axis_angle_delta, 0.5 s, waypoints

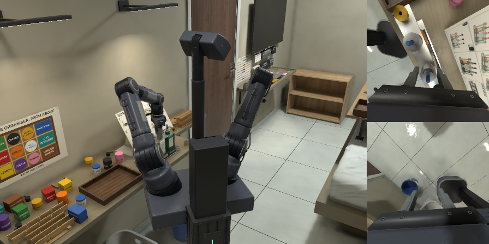R 401 -441 196, 0 0 -100, -100 -4 0, 55. L 488 84 163, -1 -1 -100, 98 20 -1, 47. Base. Camera -1138 338 982, 88 -22 -41, -25 -97 -2

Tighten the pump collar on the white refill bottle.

right position: 0.0 0.0 0.0; rotation: -0.58 -0.81 -0.07 0.1
left position: 0.0 0.0 0.0; rotation: 0.02 0.03 1.00 1.7; gripper: 0.7
base: 0.0 0.0 0.0
